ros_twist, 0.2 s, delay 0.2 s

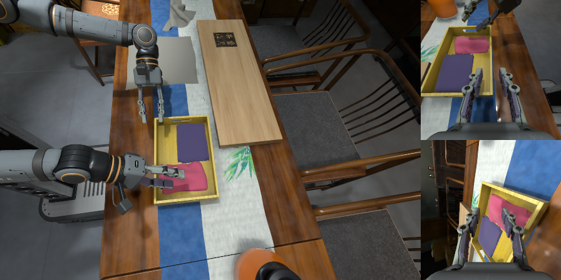R 514 -229 93, 79 -9 -61, -61 -19 -77, 47. L 466 -23 98, -3 -82 -57, -100 3 0, 36. Camera 556 -377 637, 13 42 -90, 99 -15 8

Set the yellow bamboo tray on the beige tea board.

right_twist: {linear: {x: -0.013, y: -0.042, z: 0.003}, angular: {x: 1.23, y: -0.15, z: -0.85}}
right_gripper: {position: 0.044}
left_twist: {linear: {x: 0.000, y: 0.000, z: 0.000}, angular: {x: 0.00, y: 0.00, z: 0.00}}
left_gripper: {position: 0.036}
